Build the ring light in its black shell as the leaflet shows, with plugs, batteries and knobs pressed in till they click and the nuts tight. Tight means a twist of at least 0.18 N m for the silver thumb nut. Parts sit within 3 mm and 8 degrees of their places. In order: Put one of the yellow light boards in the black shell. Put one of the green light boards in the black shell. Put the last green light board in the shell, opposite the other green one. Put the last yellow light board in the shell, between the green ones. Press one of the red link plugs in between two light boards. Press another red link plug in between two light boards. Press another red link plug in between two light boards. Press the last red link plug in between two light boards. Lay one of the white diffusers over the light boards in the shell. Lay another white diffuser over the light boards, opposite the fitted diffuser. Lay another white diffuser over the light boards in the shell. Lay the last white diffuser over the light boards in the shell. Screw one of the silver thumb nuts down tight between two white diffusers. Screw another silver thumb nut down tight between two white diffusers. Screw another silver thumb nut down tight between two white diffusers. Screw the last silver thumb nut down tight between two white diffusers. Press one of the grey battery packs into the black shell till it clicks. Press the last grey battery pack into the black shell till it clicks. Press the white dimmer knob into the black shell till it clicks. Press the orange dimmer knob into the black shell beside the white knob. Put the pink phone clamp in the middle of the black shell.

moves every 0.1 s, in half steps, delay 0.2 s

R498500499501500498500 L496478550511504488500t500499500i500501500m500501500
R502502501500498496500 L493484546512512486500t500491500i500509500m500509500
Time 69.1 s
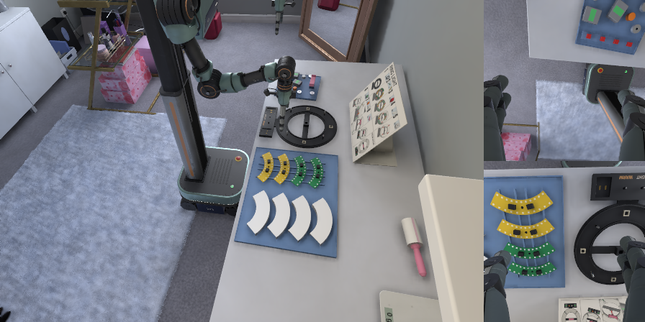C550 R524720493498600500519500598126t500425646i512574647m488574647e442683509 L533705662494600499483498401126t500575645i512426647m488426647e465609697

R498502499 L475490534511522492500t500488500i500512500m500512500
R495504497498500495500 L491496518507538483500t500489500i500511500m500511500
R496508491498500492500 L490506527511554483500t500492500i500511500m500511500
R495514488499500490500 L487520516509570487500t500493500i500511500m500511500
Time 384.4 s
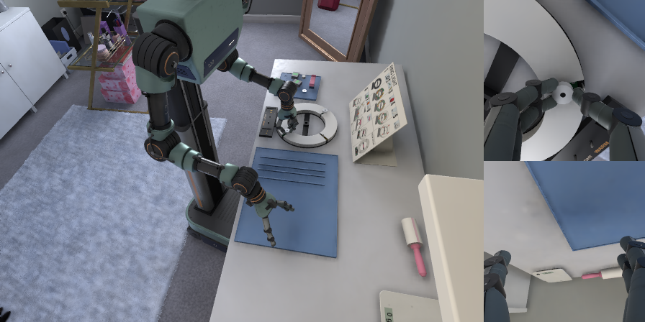C550 R512743376549583474547500588126t500425646i512574647m488574647e414683427 L533765516502600499401502488015t500517645i512485646m488485646e465681552

L500500500500610500500
L500500500500614500500
L500500500500614500500
L500500500500610500500
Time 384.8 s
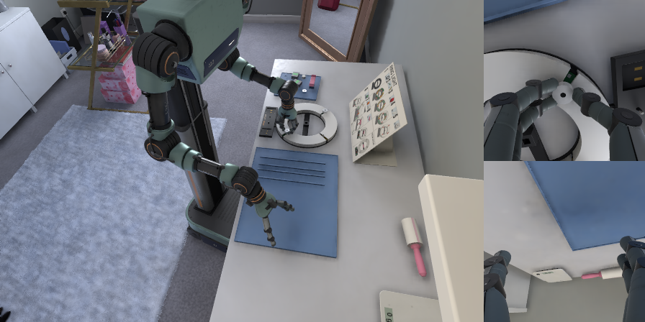C550 R513743376549583474547500588126t500425646i512574647m488574647e414683427 L533765517501600498425502566015t500517645i512485646m488485646e466681553

L500500500502610501500
L500500500502612501500
L500500500500612500500
L500500500500612500500
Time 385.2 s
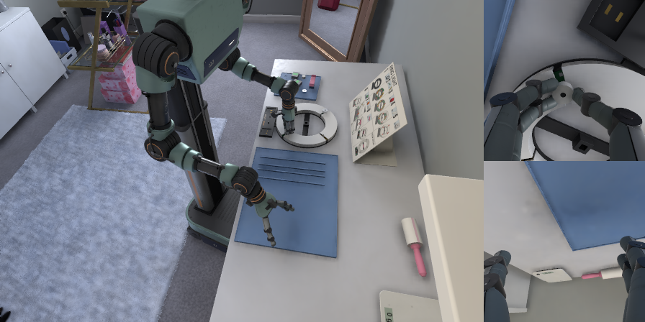C550 R513743376549583474547500588126t500425646i512574647m488574647e414683427 L533765517499600499487501599015t500517645i512485646m488485646e467682553

L500500500500614500500
L500500500500612500500
L500500500502614501500
L498500499502614501500
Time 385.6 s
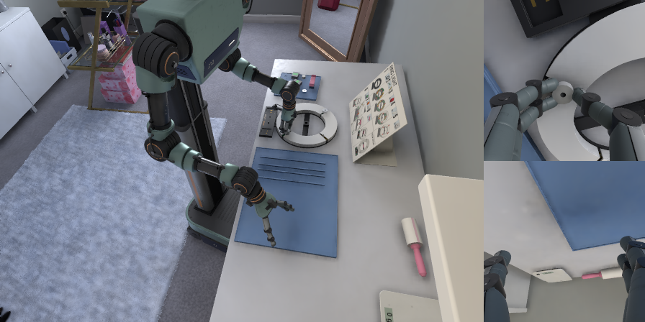C550 R512743376549583474547500588126t500425646i512574647m488574647e414683427 L533765516498600500573501569015t500517645i512485646m488485646e468682552

L498500499500612500500
L498500499499604502500
L500500500500568500500
hold
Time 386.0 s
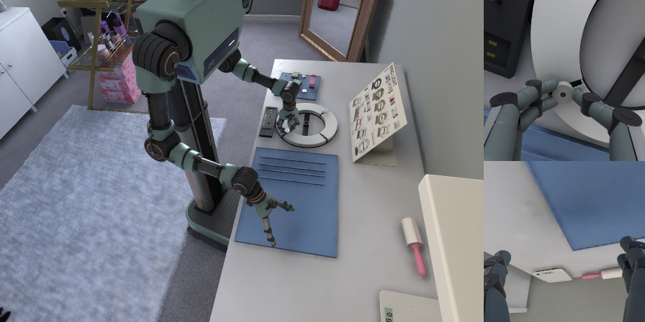C550 R513743376549583474547500588126t500425646i512574647m488574647e414683427 L533765516499600502600501503015t500517645i512485646m488485646e467682551

hold
L499500502500500500500
hold
Lt500492497i500507498m500506499
L499500502500496500500t500497499i500502499m500502499
L499500502500484500500t500501500i500499500m500499500
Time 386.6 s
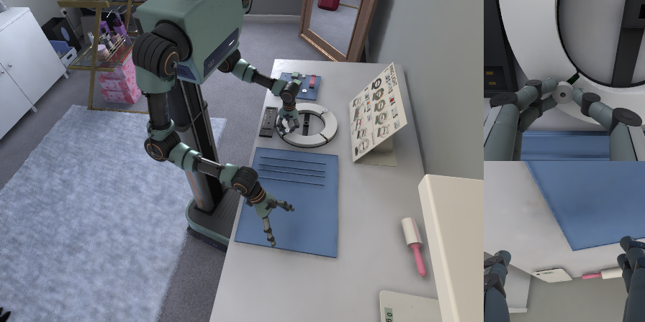C550 R513743376549583474547500588126t500425646i512574647m488574647e414683427 L533765516499600502596501473015t500517645i512485646m488485646e467682551

L499500502500448500500t500502500i500498500m500498500
L499500502498410499500t500503500i500497500m500497500
L499500502498392499500
L499498502499392497500
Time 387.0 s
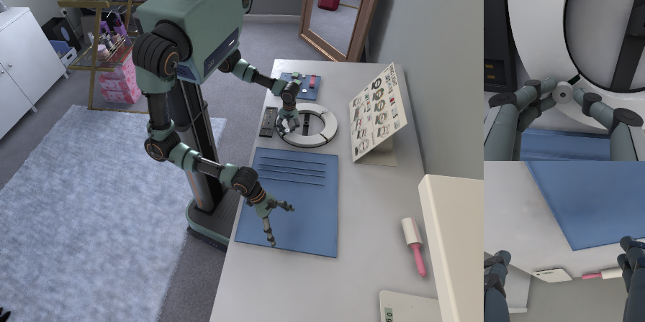C550 R513743376549583474547500588126t500425646i512574647m488574647e414683427 L533765516499600502600501500019t500519645i512483646m488483646e468682551

L497498501501388498500
L497498501500390500500i500499500
L499500502499388497500m500499500
L499500502501388498500i500499500
